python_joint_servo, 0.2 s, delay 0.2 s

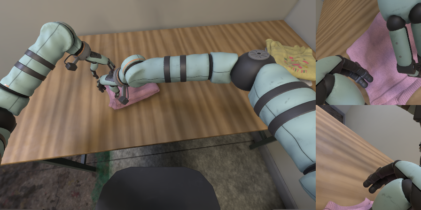R joints 86 18 -81 86 67 -40 43, 456 188 74, 4 21 -98, 39 90 20, 44, tips 13 11 105, 18 68 106, 3 67 106. L joints 49 47 -26 88 103 -98 0, 546 227 73, -8 15 -99, -46 87 17, 45, tips 13 -11 104, 18 -68 105, 3 -68 105. Torso joints 224. Base. Head 0 52. Camera 144 2 530, 49 0 -87, 0 -100 0
right.servo_j([1.492, 0.320, -1.421, 1.502, 1.162, -0.696, 0.743])
right.gripper.move(0.044)
right.move_thumb(0.013, 0.011, 0.105)
right.move_index(0.018, 0.068, 0.106)
right.move_middle(0.003, 0.067, 0.106)
left.servo_j([0.864, 0.819, -0.461, 1.538, 1.795, -1.714, 0.003])
left.gripper.move(0.045)
left.move_thumb(0.013, -0.011, 0.104)
left.move_index(0.018, -0.068, 0.105)
left.move_middle(0.003, -0.068, 0.105)
torso.move(0.224)
base.move(0.000, 0.000, 0.000)
head.move(0.000, 0.906)

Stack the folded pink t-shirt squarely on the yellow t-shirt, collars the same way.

right.servo_j([1.461, 0.331, -1.371, 1.580, 1.019, -1.008, 1.196])
right.move_middle(0.003, 0.067, 0.105)
left.servo_j([0.872, 0.763, -0.441, 1.501, 1.758, -1.649, -0.044])
left.gripper.move(0.044)
head.move(-0.002, 0.906)
